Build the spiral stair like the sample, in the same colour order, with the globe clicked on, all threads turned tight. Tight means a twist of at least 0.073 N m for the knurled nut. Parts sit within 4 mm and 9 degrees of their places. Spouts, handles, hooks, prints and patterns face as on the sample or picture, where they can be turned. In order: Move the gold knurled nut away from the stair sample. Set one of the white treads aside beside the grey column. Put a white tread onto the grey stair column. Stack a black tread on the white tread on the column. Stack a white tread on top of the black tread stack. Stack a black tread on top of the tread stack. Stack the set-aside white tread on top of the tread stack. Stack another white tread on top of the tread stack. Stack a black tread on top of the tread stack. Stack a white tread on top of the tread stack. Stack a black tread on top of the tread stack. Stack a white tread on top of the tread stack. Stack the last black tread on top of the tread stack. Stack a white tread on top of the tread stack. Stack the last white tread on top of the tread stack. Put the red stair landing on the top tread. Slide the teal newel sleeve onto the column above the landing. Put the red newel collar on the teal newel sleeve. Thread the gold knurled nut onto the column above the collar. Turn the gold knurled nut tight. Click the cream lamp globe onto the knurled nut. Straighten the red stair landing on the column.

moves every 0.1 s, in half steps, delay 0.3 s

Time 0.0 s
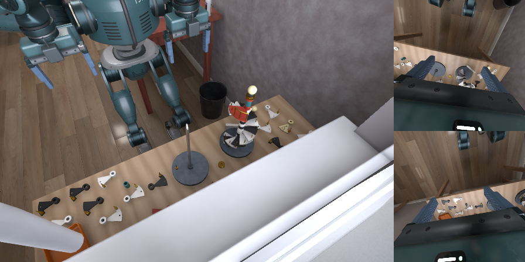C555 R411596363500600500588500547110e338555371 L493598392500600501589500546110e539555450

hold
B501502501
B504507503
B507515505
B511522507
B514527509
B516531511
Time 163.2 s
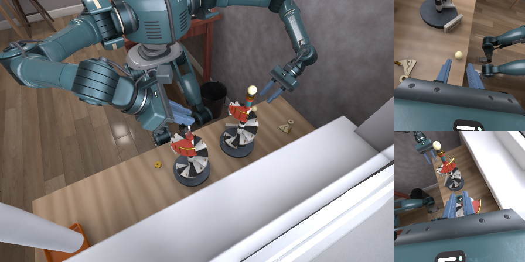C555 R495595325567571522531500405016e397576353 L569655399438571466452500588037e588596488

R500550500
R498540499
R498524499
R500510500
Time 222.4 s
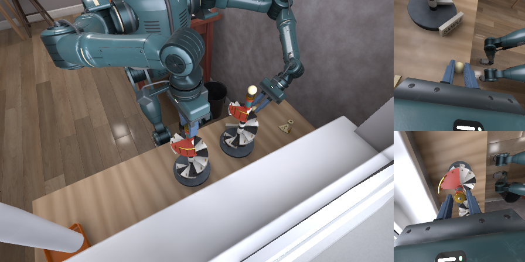C555 R494605325500600500440500580032e427565355 L559665393438571467453500588022e587600482

R502500501500390500500
R500500500498390499500e498500499
R500500500498390499500
R500498500497392501500
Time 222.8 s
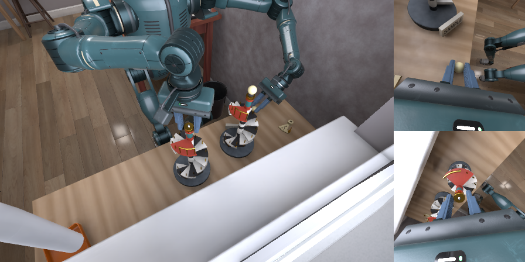C555 R494605325500600500401500514032e427567355 L559665393438571467453500588022e587600482

R500500500499392502500
R500500500500390500500
R500500500500390500500
R500500500500392500500
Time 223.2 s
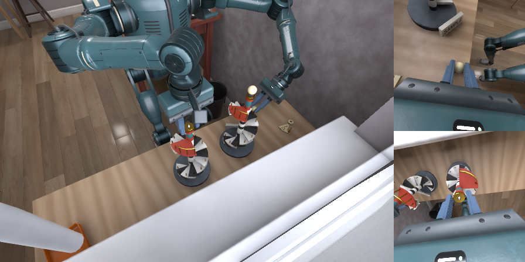C555 R494605325500600500422500438032e427568354 L559665393438571467453500588022e587600482

R502500501499392502500
R500502500499392502500
R500502500500392500500
R500500500500392500500
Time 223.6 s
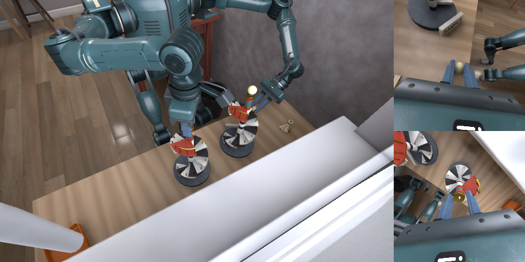C555 R494605325500600500490500400032e427569354 L559665393438571467453500588022e587600482

R500500500498392499500
R500500500498390499500
R500500500500392500500
R500500500499392502500
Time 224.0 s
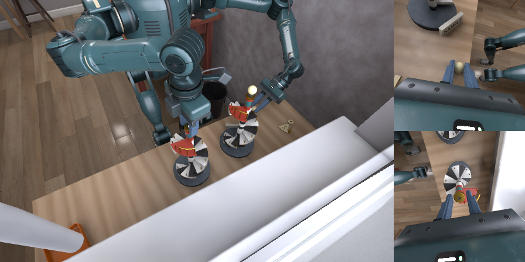C555 R494605325500600500564500424032e428570354 L559665393438571467453500588022e587600482

R500500500499392502500e502496501
R500500500499392502500
R500500500500392500500
R500500500500392500500 L500500500
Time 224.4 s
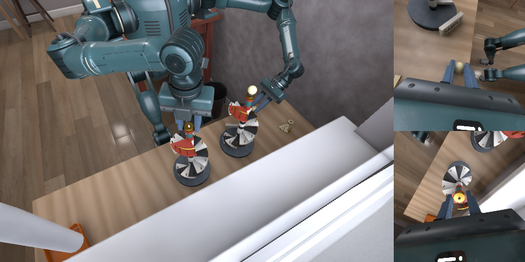C555 R494605325500600500600500494032e428571354 L559665393438571467453500588022e587600482

R500500500499398502500
R500500500499434502500
hold
hold
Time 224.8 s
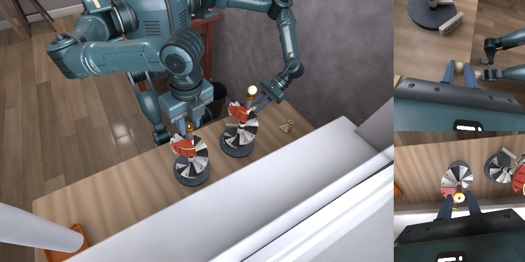C555 R494605325500600500575500566032e428571354 L559665393438571467453500588022e587600482

R500500500500500500468
hold
hold
hold
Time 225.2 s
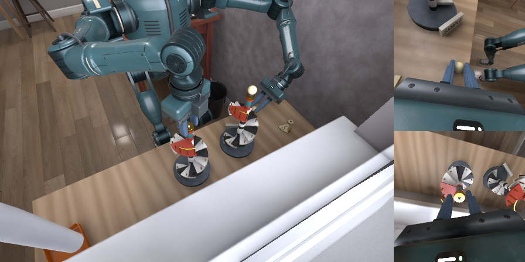C555 R494605325499600500560500580032e428571354 L559665393438571467453500588022e587600482

R500500500500504500500
R500502500501526498500
R500502500501548498500
R500504500500558500500
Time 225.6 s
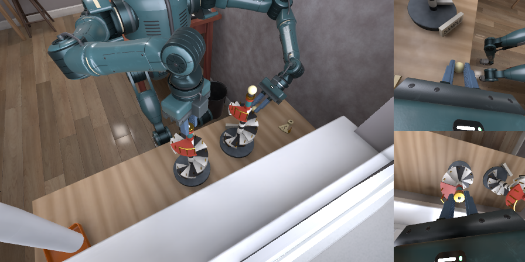C555 R494605325499600500560500580023e428571354 L559665393438571467453500588022e587600482

R500506500500556500500
R500506500501544498500
R500508500501528498500
R500508500500514500500
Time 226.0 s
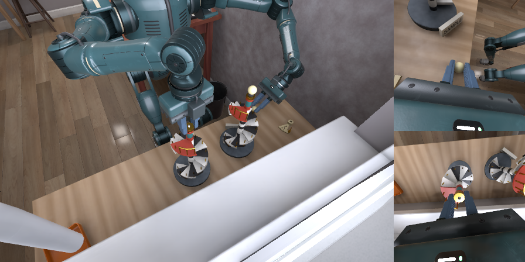C555 R494605325499600500584501555023e428571354 L559665393438571467453500588022e587600482

hold
hold
hold
hold
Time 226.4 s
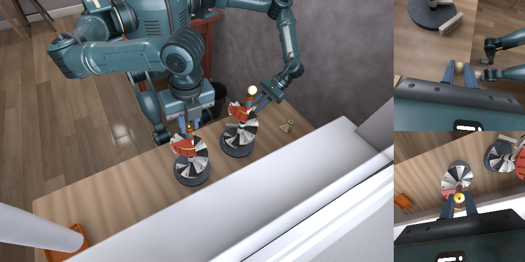C555 R494605325500600500592500539023e428571354 L559665393438571467453500588022e587600482

R500508500502530501500
R500508500503560499500
R500508500501572498500
R500508500501572498500
R500508500501566498500
R500508500501558498500
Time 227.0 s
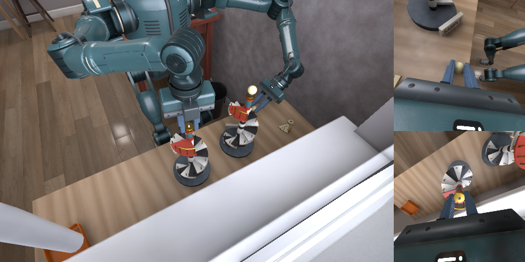C555 R494605325500600500598500518023e428571354 L559665393438571467453500588022e587600482

R500508500501544498500
R500508500501530498500
R500508500500514500500
hold
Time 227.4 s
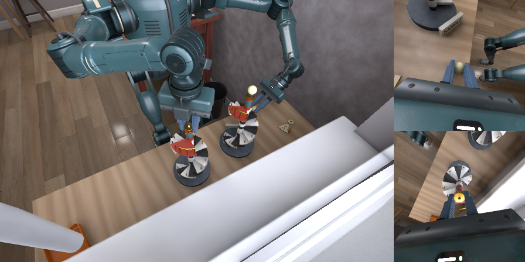C555 R494605325500600500596500471023e428571354 L559665393438571467453500588022e587600482

hold
hold
R500508500500500500500
hold
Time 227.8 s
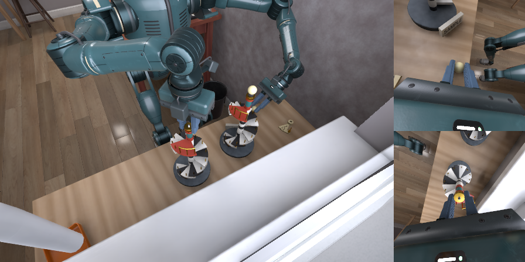C555 R494605325500600500590500457023e428571354 L559665393438571467453500588022e587600482

hold
R500508500501526498500
R500508500501554498500
R500508500501564498500e498494499
R500508500500566500500
R500508500501562498500
R500508500501556498500
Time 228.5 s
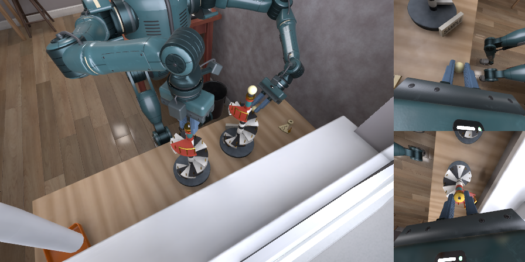C555 R494605325500600500581500441023e428571354 L559665393438571467453500588022e587600482

R500508500500544500500
R500508500500530500500
hold
R500508500500504500500
